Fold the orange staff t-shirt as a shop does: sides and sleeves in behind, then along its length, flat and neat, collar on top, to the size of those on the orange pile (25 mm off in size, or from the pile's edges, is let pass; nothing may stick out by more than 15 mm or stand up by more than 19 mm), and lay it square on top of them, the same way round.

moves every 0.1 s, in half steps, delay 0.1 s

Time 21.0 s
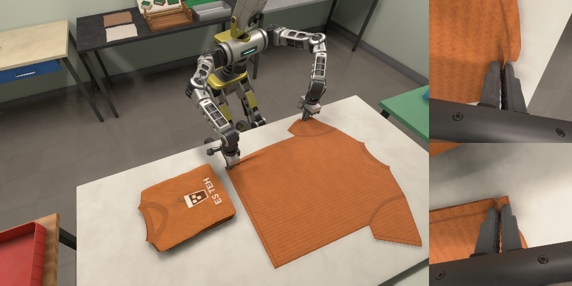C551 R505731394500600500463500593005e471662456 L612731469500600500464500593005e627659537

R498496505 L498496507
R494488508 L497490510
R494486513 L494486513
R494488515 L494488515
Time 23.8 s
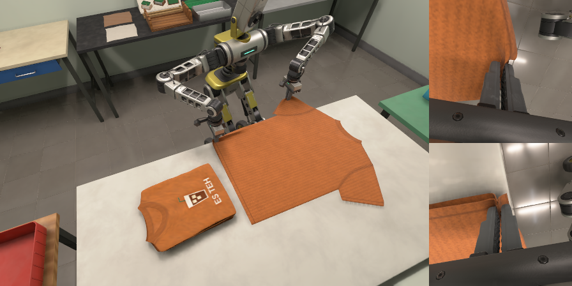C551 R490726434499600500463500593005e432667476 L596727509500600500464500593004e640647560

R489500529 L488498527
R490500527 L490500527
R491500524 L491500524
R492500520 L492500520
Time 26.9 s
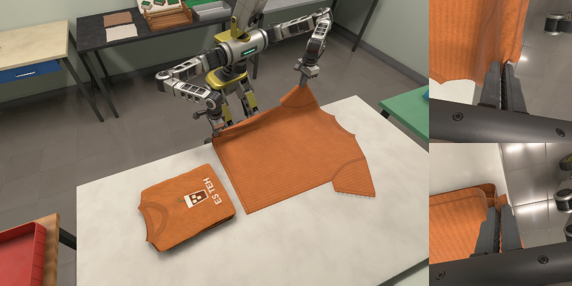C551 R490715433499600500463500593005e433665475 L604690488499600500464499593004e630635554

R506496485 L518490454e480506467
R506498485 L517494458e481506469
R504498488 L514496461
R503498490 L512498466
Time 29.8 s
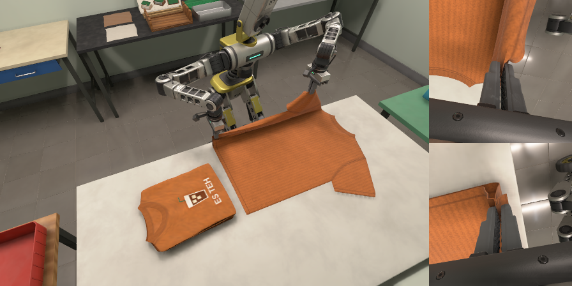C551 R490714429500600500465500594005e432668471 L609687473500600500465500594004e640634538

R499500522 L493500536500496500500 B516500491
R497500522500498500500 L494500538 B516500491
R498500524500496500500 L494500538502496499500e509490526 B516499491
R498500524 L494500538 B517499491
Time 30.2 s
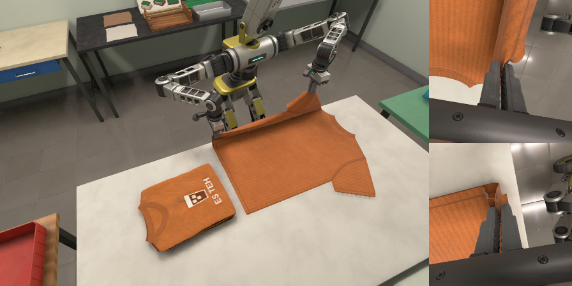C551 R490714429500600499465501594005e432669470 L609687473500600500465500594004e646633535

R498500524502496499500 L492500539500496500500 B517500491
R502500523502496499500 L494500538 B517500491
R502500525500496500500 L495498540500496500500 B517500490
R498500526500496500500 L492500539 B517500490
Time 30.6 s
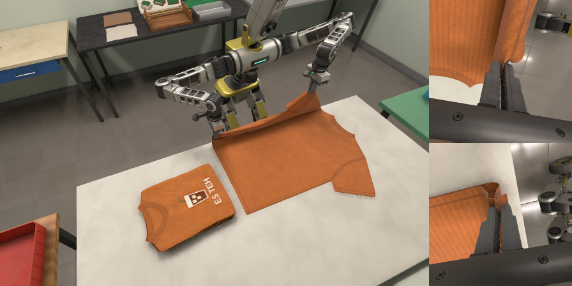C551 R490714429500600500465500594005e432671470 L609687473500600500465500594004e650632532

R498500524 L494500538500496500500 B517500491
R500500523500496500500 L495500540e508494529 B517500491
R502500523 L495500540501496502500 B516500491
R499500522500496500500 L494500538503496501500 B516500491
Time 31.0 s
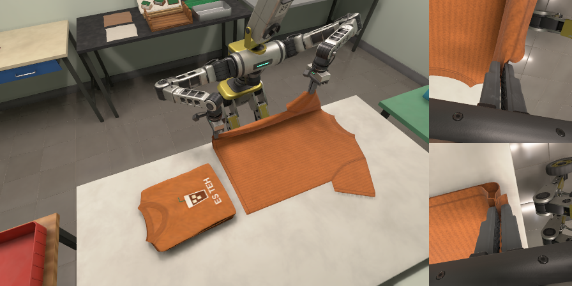C551 R490714429500600500465500594005e431673469 L609687473500600500465500594004e655632528

R499500522 L493500536502496499500 B516500491
R501500521501496502500 L495500535 B515500491
R501500521503496501500 L495500535500498500500 B515500492
R501500521500496500500e499508509 L495500534500496500500 B514500493
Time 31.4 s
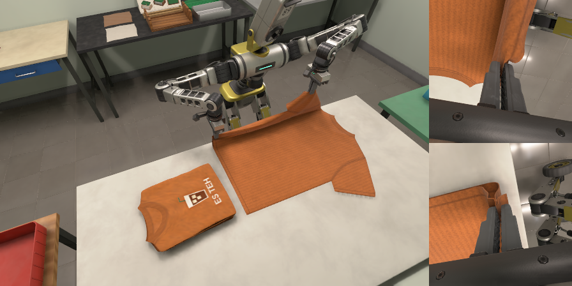C551 R491714429500600500465500594005e432674468 L609687473500600500465500594004e661632523

R501500516500496500500e497516510 L496500531500496500500 B513500493
R500500517 L495498529500496500500 B513499493
R500500517500498500500 L495498529 B512499493
R501500515500498500500 L496500527502498499500e502496518 B511500493
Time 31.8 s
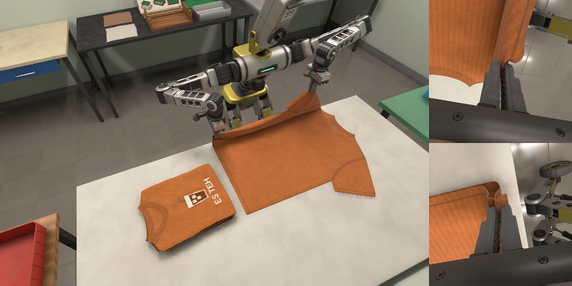C551 R491714429500600500465500594005e432676467 L609687473500600500464500593004e664632520

R501500515500498500500 L498500526500498500500e502496518 B510500494
R502500512500496500500 L500500523500498500500e504500518 B510500495
R503500509 L498500520500498500500e505500513 B509500496
R503500509 L498500518500498500500 B508500496
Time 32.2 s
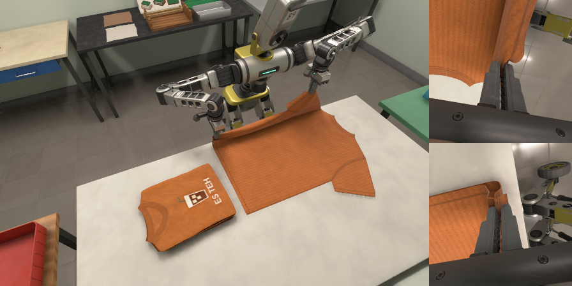C551 R491715428500600500464500593005e432678466 L609687473500600500465500594004e666632517

R501500510500498500500 L497500516500498500500 B506500496
R500500506 L498500513 B505500497
R499500504 L499500511500498500500 B504500498
R501500504 L501500508 B503500498
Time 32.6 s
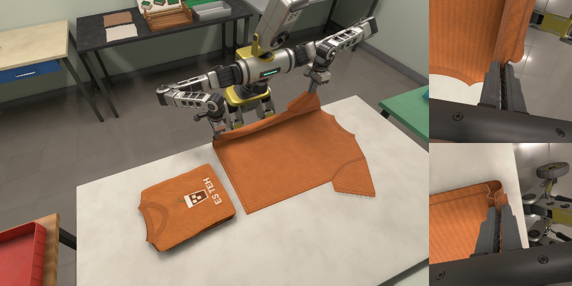C551 R491714428500600500464500593005e432678465 L610687473500600500464500593004e668632515

R503500501500498500500 L500500506 B502500498
hold
R502500499 L501500502
L501500502500498500500
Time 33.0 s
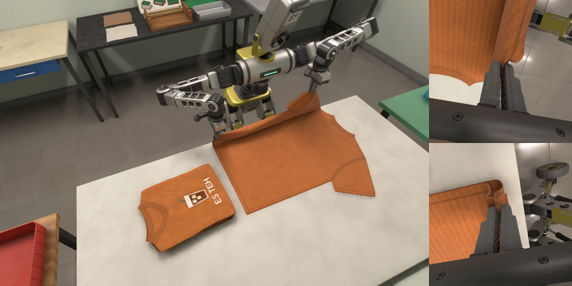C551 R492714428500600500464500593005e432678465 L610687473500600500464500593004e669632515

hold
hold
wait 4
R501500497503500501500 L503500490503500501500
R502500495507500502500 L507500483505500502500
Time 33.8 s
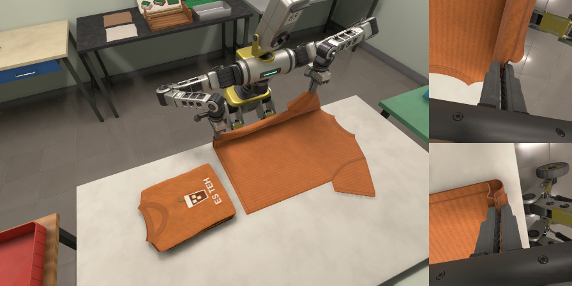C551 R492714428500600500464500593005e432678465 L610687473500600500463500593004e669632515

R504500492510500503500 L511502477510500503500
R504500492510500503500 L510504475510500503500
R503502490510500505500 L511504471510500503500
R504502492510500505500 L511504471510500503500
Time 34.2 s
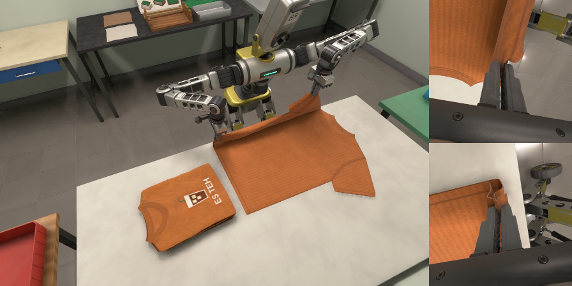C551 R492714427498600506464494593005e434674461 L612688469498600506463494593004e669633512

R503502490510500505500 L512506468510500505500
R503502490512500504500 L514508466510500505500
R505502490515500506500 L515510463512500504500e492504471
R504504488515500506500 L515512463515500506500
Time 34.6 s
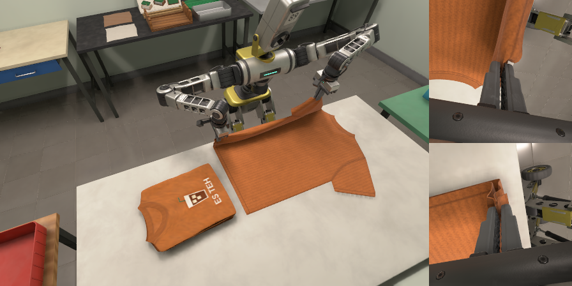C551 R493715424494599515464483592005e437669453 L615689461494599515464484592004e667635504

R504504488515500506500 L515516463515500506500
R505506490515500506500 L515520463515500506500
R505506490515500507500 L514520461515500506500
R504506488515500507500 L514522461515500506500
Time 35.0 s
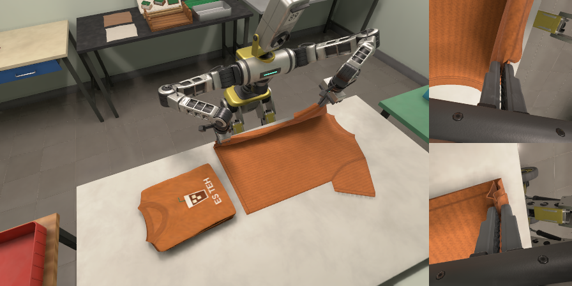C551 R494716422490596525465473590005e440666449 L618692454490596525465473590004e666638498

R502506489516500505500 L515526463515500506500
R503508490516500505500 L515528465515500506500e484518461
R503510490517500507500 L514530468515500506500e482518460
R505508490515500507500 L512532468515500506500
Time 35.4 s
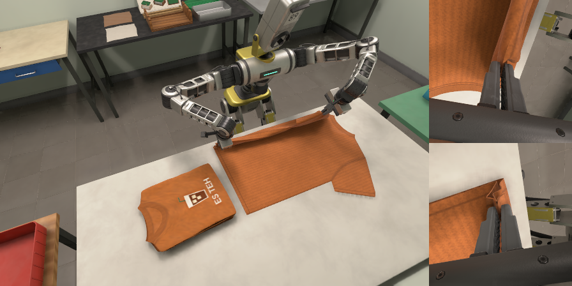C551 R495718420485591538467459585005e446662440 L621698445485592537466460585004e662643487

R505508490515500506500 L511532471515500507500
R504510492515500506500 L510532473515500507500
R502510493515500506500 L510536475515500506500
R502510495515500506500 L509538478514500504500
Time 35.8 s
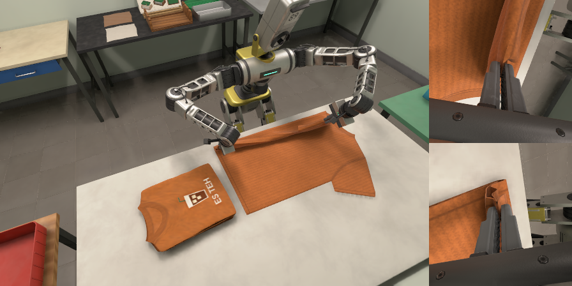C551 R496719418482586547469449580005e450661436 L623705439481587546468450581004e659648480

R502508493515500506500e524494479 L508536480511500502500
R502508495513500506500e526494478 L507536483510500503500
R502510495510500505500e523498481 L507538485508500504500
R502512495510500503500 L506542487508500504500
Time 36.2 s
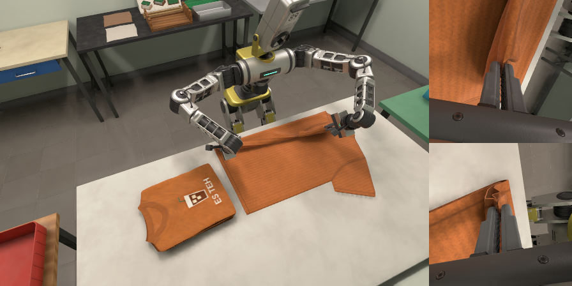C551 R497722416477579557472439574004e457660430 L625714434478581555470441575004e654657472

R501512496510500503500 L503542490
R501514496508500504500 L502542493e489518487
R501518497 L502542495
R501520497 L502540495
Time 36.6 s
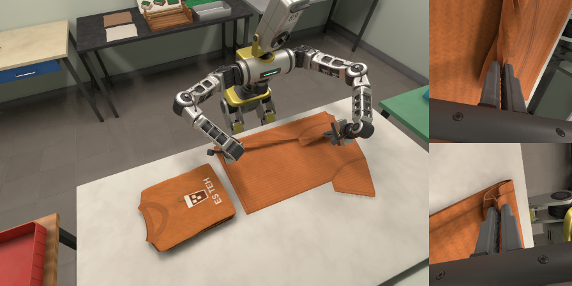C551 R497725415476575562473433570004e460661427 L626723432477579557471438573004e652663469

R501512497 L501524497
R500504500
hold
hold
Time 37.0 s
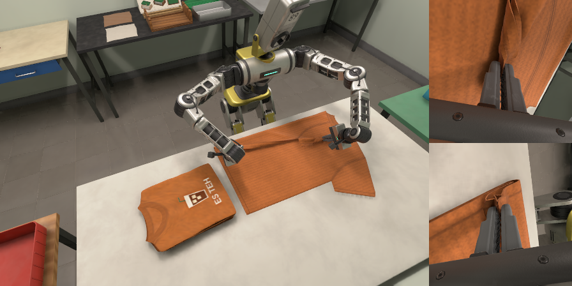C551 R497727415476575562473434570004e460661427 L626727432477579557471439573004e651665469

hold
L500500500
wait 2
R498496501 L499492503
R499494503 L498486505
R499492504 L498482507
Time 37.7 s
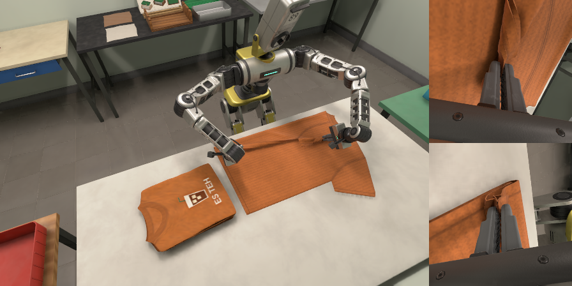C551 R497726415476575562473434570004e460661427 L626726432477579557471439574004e652664469

R498492505 L496484508
R498494507 L496490508
R498498507 L495496510
R498502507 L495504510
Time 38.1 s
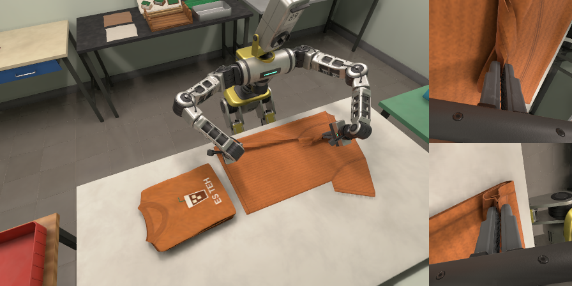C551 R496725417476575562473434570004e459661428 L625723434477579557471439573004e653662471

R496504506 L497512510
R498506505 L497516510
R499508504 L496516508
L499510503
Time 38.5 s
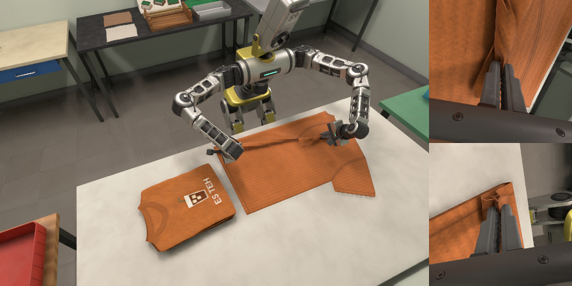C551 R496726418476575562473434570004e458661429 L624726436477579557471439573004e655663472

R498502501
hold
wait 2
R500498500502500499536 L500498500500500500536
R501496497 L501498497
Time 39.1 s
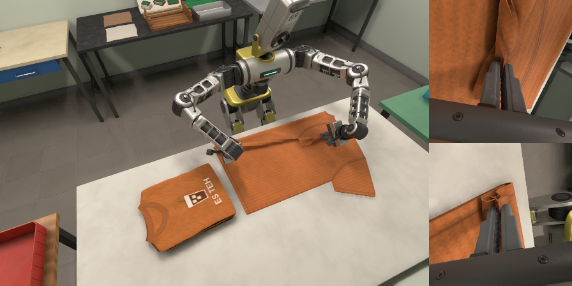C551 R496726418476575562473434570004e458662429 L624727436477579557471439573005e655663472

R502496495 L502496495
R504498492 L504500494
R502498493 L502498495
R502496495 L502498495
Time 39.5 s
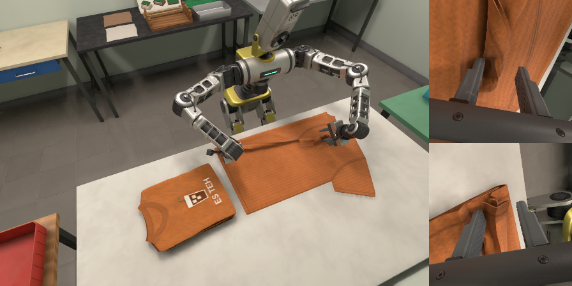C551 R496725417476574562473433569040e459661428 L625725435477579557471439573040e654663471

R502496495 L502496495
R501496496 L501496496
hold
hold
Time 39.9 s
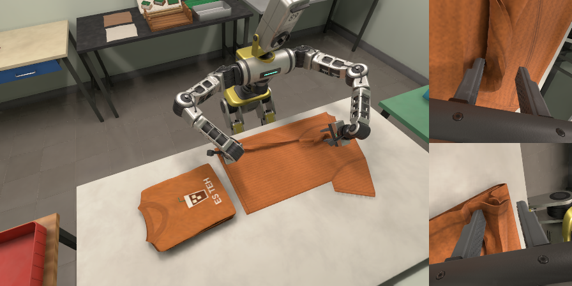C551 R496725416476574562473433569040e459661428 L625725434477579557471439573040e654663471

hold
hold
R502498495493500498500 L502498495495500498500e499484503
R505496490485500494500 L504496492488500496500e506476511
R505492490480500492500 L503492490483500493500
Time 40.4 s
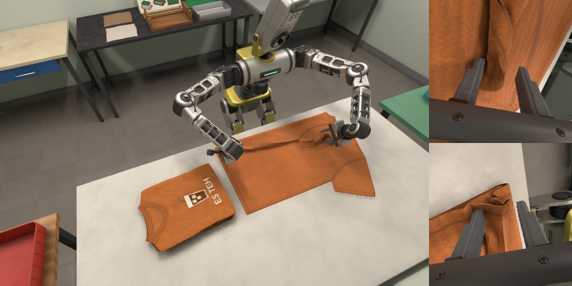C551 R497724415477577560472436572040e459661428 L626724433478581555470441575040e654662471

R504492488476498491500 L504492488480500492500
R504492488473500490500 L504492488476500491500
R505494490471500489500 L505492490473500490500
R506492492468500488500 L504490492471500489500
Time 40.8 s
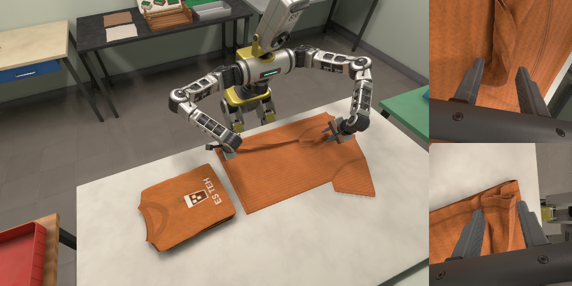C551 R498722413483588544468452582040e454660433 L626723431484590541467456584040e657657475

R504492494468500486500 L502490493470500487500
R503492497468500486500 L502492495470500487500
R503492497468500488500 L502492495471500489500
R503494497471500489500 L501494497473500490500e514476529
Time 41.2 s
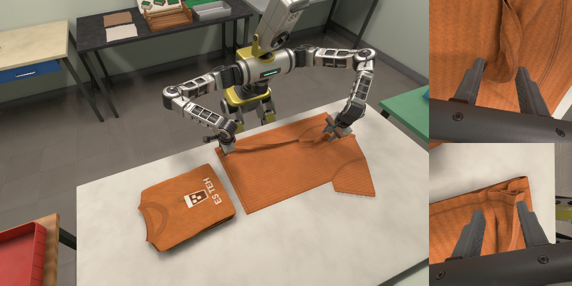C551 R499721412492597521465478591040e446662441 L627721430492598519464479591040e661651481

R502494499475500490500 L499494498476500491500
R501496502478500491500 L500494500480500492500
R501496502483500493500 L502496499485500493500
R501498502490500497500 L500500500490500497500
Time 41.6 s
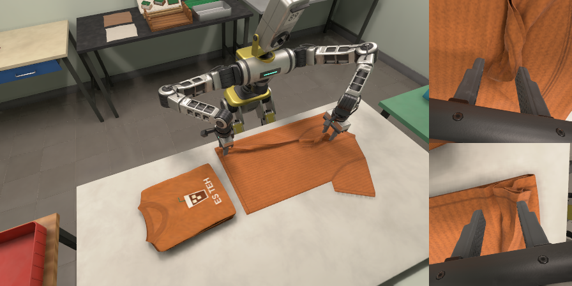C551 R499720412499600502464497593040e439666449 L627720429499600502463497593040e664647487

L500500500
L500500500500500500500
hold
R500502500500500500529 L501500502500500500530
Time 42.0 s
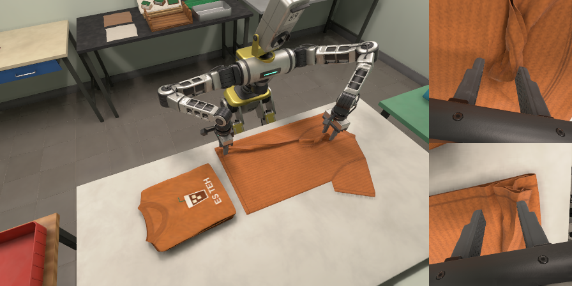C551 R499719412500600500464500593040e438668451 L627720429500600500463500593040e665647489

R499504504 L500504506
R501508510 L499508511
R502514512 L498512513
R501516510 L498516513
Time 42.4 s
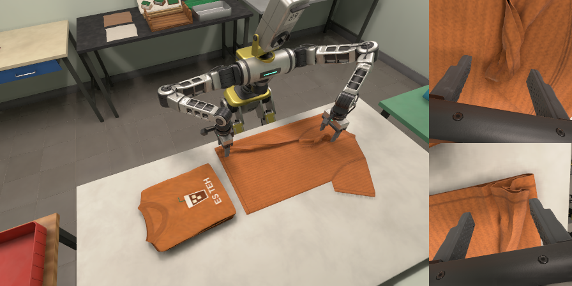C551 R499721413500600499464501593069e438668451 L627721431500600499463500593070e665647489

R500518506 L499518509
R501520502 L499520504
R500522500 L500520500
R500520500 L500520500
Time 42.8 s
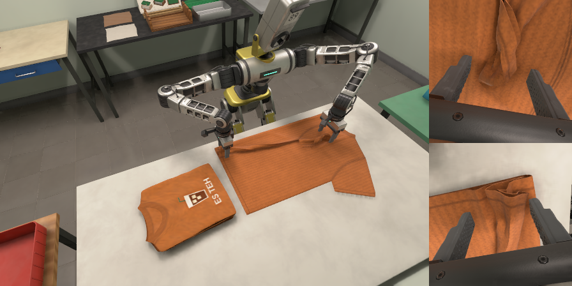C551 R499725414500600500464500593069e438669452 L627725432500600499463500593070e666649489

R500516500 L500518500
R500514500 L500516500e496500495
hold
hold
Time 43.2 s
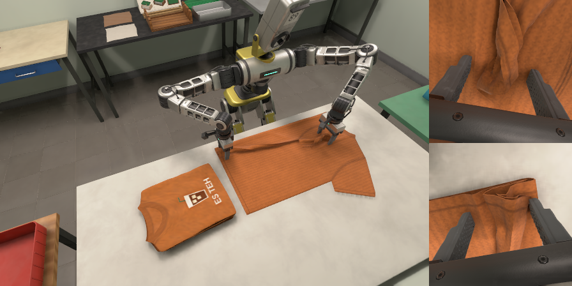C551 R499728414500600500464500593069e438669452 L627728432500600500463500593070e666650488

R500500500
L500500500
hold
R502500495 L501500496
R505498490 L503500490
R506496487 L506500487
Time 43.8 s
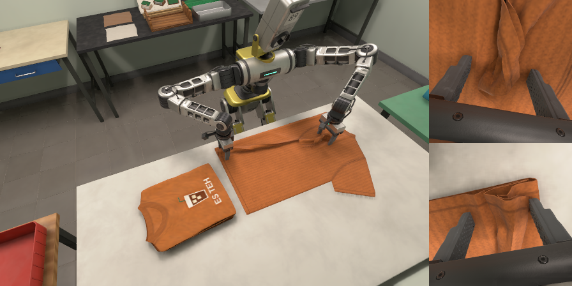C551 R500728413500600500464500593069e438669451 L627728432500600499463500593070e666650488

R506494485 L507500485
R506490485 L505496484
R505490484 L507492483
R507492483e509484489 L507490483
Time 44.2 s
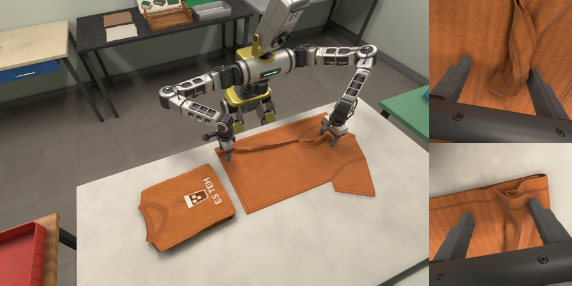C551 R501727410500600500464500593069e440668449 L628728428500600500463500593070e665650487

R509494482 L507490483
R508496480 L507492483
R508498480 L506494481
R506498481 L506496481
